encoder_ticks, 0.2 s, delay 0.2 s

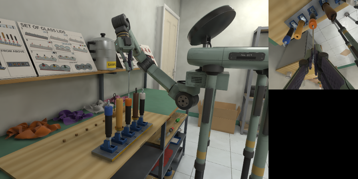R joints 12 120 -54 85 -36 108 134, 456 306 376, -36 21 -91, -53 -85 1, 3. Torso joints 619. Base. Camera 51 986 427, 47 -86 -19, -87 -48 3
2187,3410,1434,3012,1642,3280,3577,3,619,0,0,2048

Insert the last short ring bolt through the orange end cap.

2193,3405,1433,3027,1639,3271,3577,0,619,0,0,2048
